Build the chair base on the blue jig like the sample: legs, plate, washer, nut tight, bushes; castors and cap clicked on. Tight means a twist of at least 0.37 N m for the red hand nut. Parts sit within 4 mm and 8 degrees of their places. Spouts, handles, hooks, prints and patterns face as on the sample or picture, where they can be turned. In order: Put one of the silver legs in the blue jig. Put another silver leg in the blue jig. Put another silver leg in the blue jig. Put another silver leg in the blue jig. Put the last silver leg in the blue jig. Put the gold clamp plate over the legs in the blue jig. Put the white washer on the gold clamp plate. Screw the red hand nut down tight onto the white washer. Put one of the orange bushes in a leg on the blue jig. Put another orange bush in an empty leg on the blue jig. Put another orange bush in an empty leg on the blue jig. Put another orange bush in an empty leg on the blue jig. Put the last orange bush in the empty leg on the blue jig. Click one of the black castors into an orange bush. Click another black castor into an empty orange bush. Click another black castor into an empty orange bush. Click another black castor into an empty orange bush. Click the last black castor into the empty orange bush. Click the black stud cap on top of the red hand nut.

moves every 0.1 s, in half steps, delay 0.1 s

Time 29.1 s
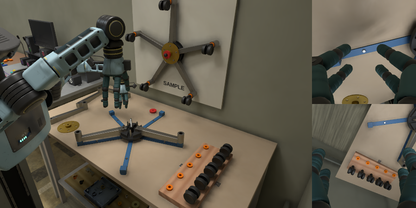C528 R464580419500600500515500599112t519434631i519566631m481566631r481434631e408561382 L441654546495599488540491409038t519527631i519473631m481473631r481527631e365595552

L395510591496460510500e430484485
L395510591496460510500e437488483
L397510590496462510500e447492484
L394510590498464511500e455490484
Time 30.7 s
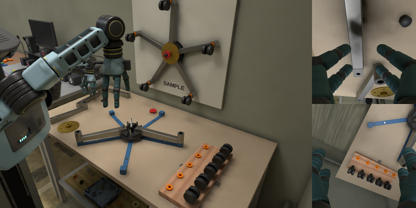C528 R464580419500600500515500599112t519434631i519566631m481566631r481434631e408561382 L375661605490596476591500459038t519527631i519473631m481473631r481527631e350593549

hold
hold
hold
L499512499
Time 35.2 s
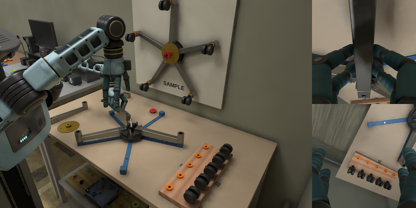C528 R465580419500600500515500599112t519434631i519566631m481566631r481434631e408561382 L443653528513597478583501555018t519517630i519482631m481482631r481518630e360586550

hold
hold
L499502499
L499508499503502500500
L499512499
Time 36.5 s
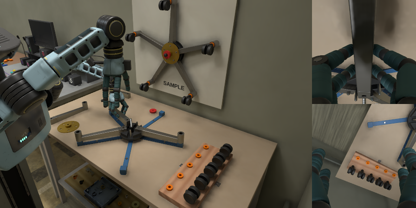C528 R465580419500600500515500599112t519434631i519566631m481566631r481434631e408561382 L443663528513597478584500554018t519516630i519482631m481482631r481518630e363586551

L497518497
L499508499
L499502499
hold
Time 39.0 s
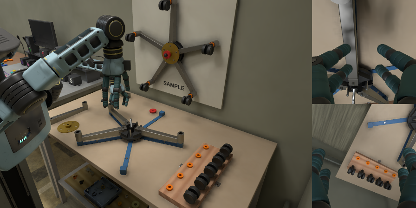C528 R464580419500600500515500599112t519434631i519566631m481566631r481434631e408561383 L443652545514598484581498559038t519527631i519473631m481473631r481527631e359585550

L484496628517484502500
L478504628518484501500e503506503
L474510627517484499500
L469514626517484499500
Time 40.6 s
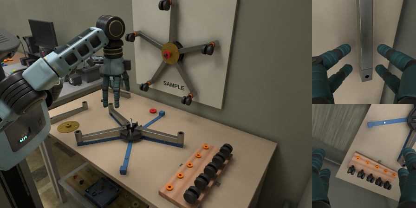C528 R465580419500600500515500599112t519434631i519566631m481566631r481434631e408561382 L423661629517596521556473578038t519527631i519473631m481473631r481527631e374596553

hold
hold
hold
hold
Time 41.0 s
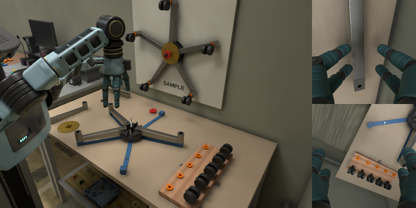C528 R465580419500600500515500599112t519434631i519566631m481566631r481434631e408561382 L422661632517596523555471579038t519527631i519473631m481473631r481527631e376597553

L497512500
L497526500503498500500
L496544499
L497554497
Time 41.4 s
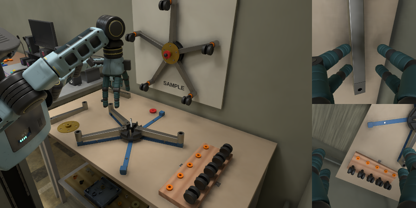C528 R465580419500600500515500599112t519434631i519566631m481566631r481434631e408561382 L422665633516596524554471579038t519527631i519473631m481473631r481527631e377598553

L497550497
L500540497t500496500i500506500m500505500r500496500
L497522497
L498512496t500496500i500506499m500505500r500496500
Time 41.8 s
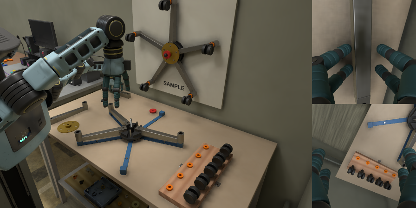C528 R465580419500600500515500599112t519434631i519566631m481566631r481434631e408561382 L422673633516596525554470579032t519524631i519476631m481476631r481525631e380601553

Lt500496500i500506499m500499500r500496500
Lt500496500i500506500m500498500r500496500
Lt500496500i500499500m500498500r500496500
Lt500501500i500501500m500501500r500501500
Lt500489496i500519493m500519494r500483494
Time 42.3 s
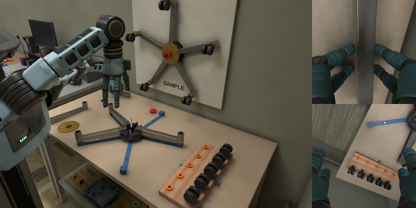C528 R465580419500600500515500599112t519434631i519566631m481566631r481434631e408561382 L422674633516596525554470579025t519520631i519479631m481476631r481521631e380601553

Lt500478490i500536481m500536483r500467483
Lt500470484i500544470m500543473r500457472
Lm500540474
L496496496
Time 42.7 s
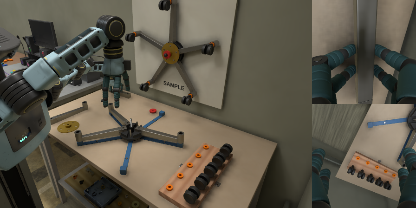C528 R465580419500600500515500599112t519434631i519566631m481566631r481434631e408561382 L422674633516596525554471579020t519518629i519482631m481481630r481518630e380601553

hold
hold
L498496496
L498496496
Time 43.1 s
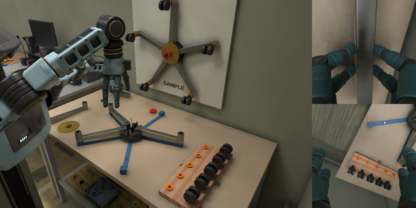C528 R465580419500600500515500599112t519434631i519566631m481566631r481434631e408561382 L422674633516596524554471579020t519518629i519482631m481481630r481518630e380601553

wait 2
L497480494
L498466490500502500500
L503450470500508503500e459472501
L511442443500514503500t500473486i500543469m500541473r500460473e439460499
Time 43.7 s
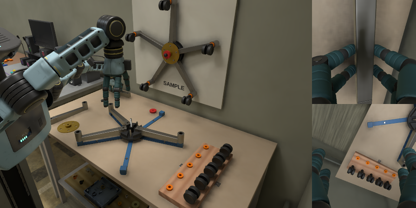C528 R465580420500600500515500599112t519434631i519566631m481566631r481434631e408561382 L422670632516596524556471578020t519518629i519482631m481481630r481518630e376598553

L520436413500522506500
L526436391500526506500
L528442377499530507500
L533448371499530507500
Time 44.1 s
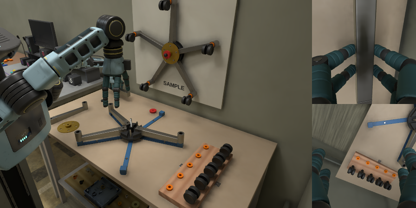C528 R465580419500600500515500599112t519434631i519566631m481566631r481434631e408561382 L426661615516596522567473569020t519518629i519482631m481481630r481518630e364588551

L533452368499528507500e462462485
L536454368499528507500e471472487
L536456368497528506500
L539458368496528507500
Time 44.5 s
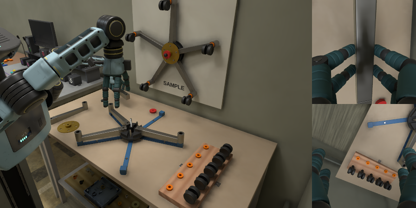C528 R465580419500600500515500599112t519434631i519566631m481566631r481434631e408561382 L433653594515597520578476557019t519518629i519482631m481481630r481518630e357582548

L542462368496528507500
L545464370497528506500
L549466372497530506500
L553468373497534506500e533514511
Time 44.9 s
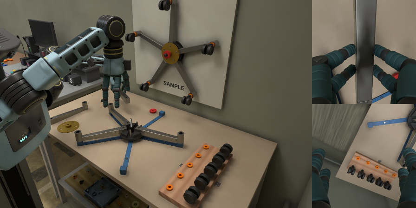C528 R465580419500600500515500599112t519434631i519566631m481566631r481434631e408561382 L440648572514598517588480544019t519518629i519482631m481481630r481518630e358580548

L559472375496536507500
L565474381496540507500
L568480392496542507500
L569486403496546507500
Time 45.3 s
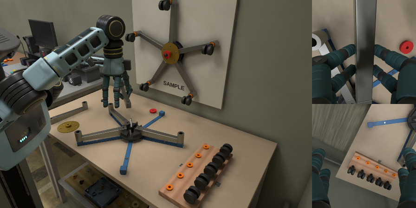C528 R465580419500600500515500599112t519434631i519566631m481566631r481434631e408561382 L451644552513598512596485523019t519518629i519482631m481481630r481518630e367584551

L568492416496546504500
L567496429496546504500
L564500439496546504500
L563502446496546504500
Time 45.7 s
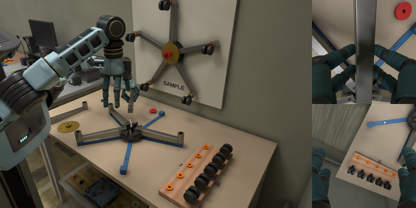C528 R465580419500600500515500599112t519434631i519566631m481566631r481434631e408561382 L463644539511599507599489497019t519518629i519482631m481481630r481518630e382594552

L561506453497546503500
L560508457496546502500
L558510463496548502500
L555512466497548500500t499474487r500460474
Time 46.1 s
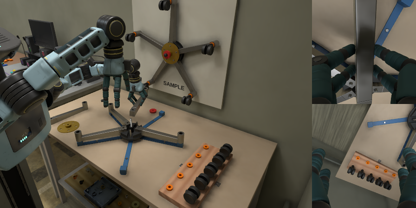C528 R465580419500600500515500599112t519434631i519566631m481566631r481434631e408560382 L474646532510600501595491470019t519518629i519482631m481481630r481518630e395605549

L554516471497548500500
L553520475496546499500
L543524480496538499500
L532524486499530499500
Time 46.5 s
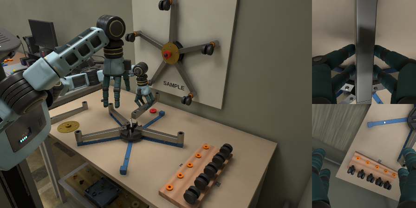C528 R465580419500600500515500599112t519434631i519566631m481566631r481434631e408560382 L483651527509600495583490446019t518518629i519482631m481481630r481518630e405612544

L517516491
hold
hold
hold
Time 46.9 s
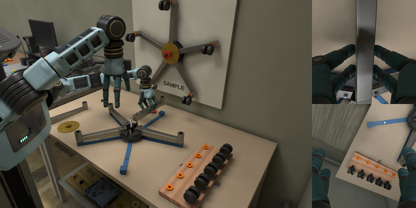C528 R465580419500600500515500599112t519434631i519566631m481566631r481434631e408560382 L486653526508600495579490440019t518518629i519482631m481481630r481518630e407614542

hold
hold
L497494500
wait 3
L494502500497502494500
L494508500492502490500
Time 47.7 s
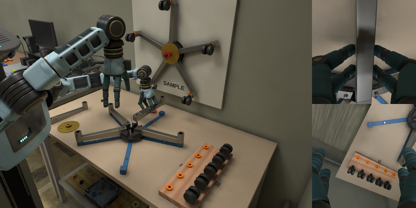C528 R465580419500600500515500599112t519434631i519566631m481566631r481434631e408560382 L486654526509599494579489440019t518518629i519482631m481481630r481518630e406614543

L493512502
L494512500497500494500
L496512499
L497514497
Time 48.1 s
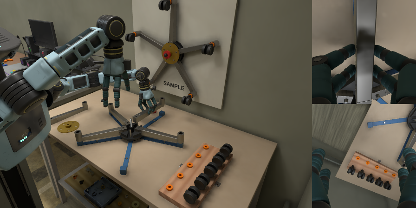C528 R465580420500600500515500599112t519434631i519566631m481566631r481434631e408560382 L486657527513599491578484440020t518518629i519482631m481481630r481518630e403613544

L497520497
L497528497
L497534500
L497536497t501474488i500543468m500541472r500461476
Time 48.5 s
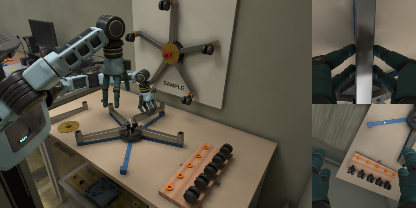C528 R465580419500600500515500599112t519434631i519566631m481566631r481434631e408560382 L486661527512599490578484440019t518518629i519483630m481481630r481517629e403614544

L497532497
L496524496r500460474
L496522499
L496520499
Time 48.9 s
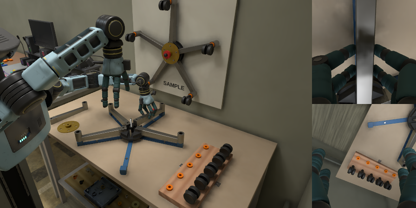C528 R464579419500600500515500599112t519434631i519566631m481566631r481434631e408561382 L486664527514599491578483440018t519518629i519483630m481482630r481518630e403615544

hold
Lt499472486i500541472m500540474r500459473
hold
hold
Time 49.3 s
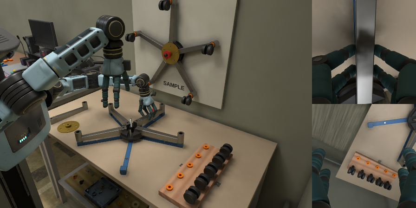C528 R465580419500600500515500599112t519434631i519566631m481566631r481434631e408561383 L486666527514599492578484440018t519518629i519483630m481482630r481518630e403615544

hold
hold
L496496499499500504500
L496496499502498504500
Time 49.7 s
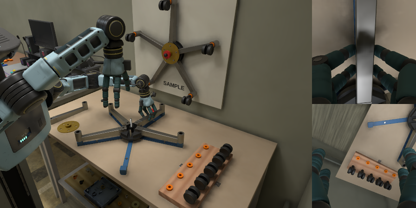C528 R465580419500600500515500599112t519434631i519566631m481566631r481434631e408561382 L486666526514599493578485440018t518518629i519483630m481482630r481518630e403615544

hold
L496500499
hold
hold
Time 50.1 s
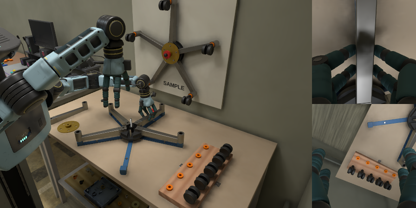C528 R465580419500600500515500599112t519434631i519566631m481566631r481434631e408561382 L486667527513599495579487440018t518518629i519483630m481482630r481518630e403615544

hold
L497500497t500479490i500533481m500533481r500467481
Lt500492498i500512496m500512496r500488496
Lt500501500i500499500m500499500r500501500
L497498500497500503500t500503500i500497500m500497500r500503500
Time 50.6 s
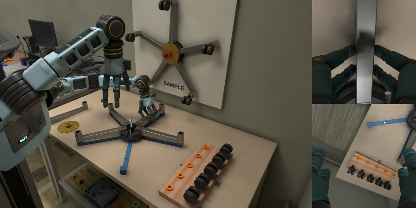C528 R465580419500600500515500599112t519434631i519566631m481566631r481434631e408561382 L486667526513599495579487440020t518519630i519483630m481481631r481519631e403615544

Lt500504500i500495500m500496500r500504500
L499498499t500506501i500492501m500494500r500507500
Lt500506501
Lt500503501r500504500
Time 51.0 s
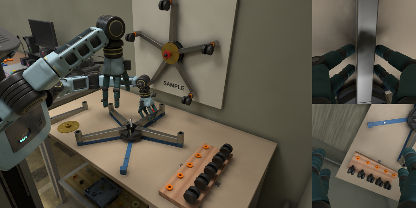C528 R465580419500600500515500599112t519434631i519566631m481566631r481434631e408561382 L486667527512599494579487440032t518525630i519476631m481476631r481525631e404616544

L497496497
L497482497
L497464497
L496432496
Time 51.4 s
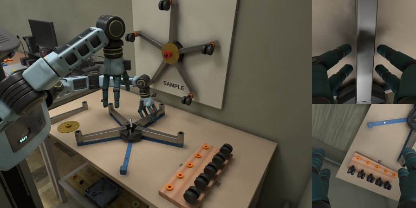C528 R465580419500600500515500599112t519434631i519566631m481566631r481434631e408561382 L486665526512599494579487440037t518527631i519474631m481473631r481527631e404615544

L491408492
L488388486
L485380484
L483380480
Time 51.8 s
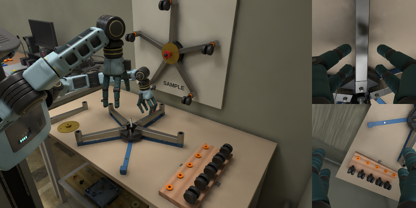C528 R465580419500600500515500599112t519434631i519566631m481566631r481434631e408561382 L485650525512599494579487440037t518527631i519473631m481473631r481527631e405612544

L483386480
L483408480
L485434484
L489462488
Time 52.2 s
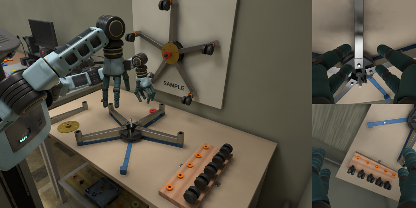C528 R465580419500600500515500599112t519434631i519566631m481566631r481434631e408561382 L482632522512599494579487440037t518527631i519473631m481473631r481527631e408609542

hold
hold
hold
hold
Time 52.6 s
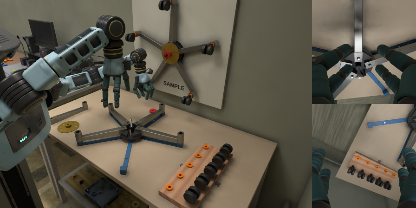C528 R465580419500600500515500599112t519434631i519566631m481566631r481434631e408561382 L481629521512599494579487440037t518527631i519473631m481473631r481527631e409609542

hold
B500497503
B499487513
B498472527
B497458540
